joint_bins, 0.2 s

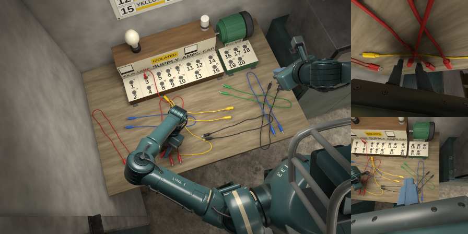R joints 150 25 -105 108 -66 76 63, 400 -41 1260, 53 8 -84, 26 -96 8, 0. L joints 101 49 -132 99 -90 96 -5, 364 390 882, -40 50 -77, -79 -61 1, 28. Torso joints 405. Base. Camera 80 329 2051, 34 -3 -94, -30 -95 -8

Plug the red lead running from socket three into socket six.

127 128 127 132 126 125 131 0 113 132 141 125 119 131 128 66 133 128 128 128
